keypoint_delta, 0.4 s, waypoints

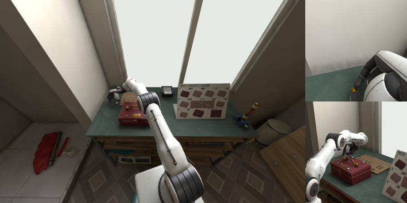R -385 672 692, -32 85 -43, -82 -2 57, 2, tips 24 49 155, 26 81 157, 9 64 89, -15 61 80, -31 59 73. Base. Camera 708, 0 68 74, 100 0 0

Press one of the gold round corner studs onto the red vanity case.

R559425362540531566550532565t501504498i501495498m500500500r500500500l501500500
